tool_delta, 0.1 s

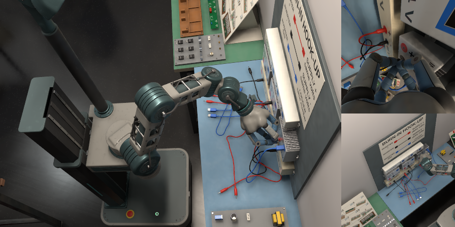R 184 1180 512, 55 72 -41, 43 -67 -60, 7, tips 0 -16 154, 6 0 150, 0 10 151, -10 0 153. Base. Camera 1377, -14 87 48, 99 16 0

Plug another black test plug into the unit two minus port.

R504500501500501500493t500522485i475500478m500471476r531500473 B500500500
